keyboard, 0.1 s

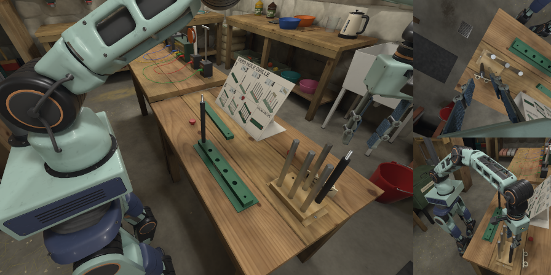R 371 304 349, 0 100 0, -96 0 29, 45. Base. Camera 621, -1 65 76, 100 1 0

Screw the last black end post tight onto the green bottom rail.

-
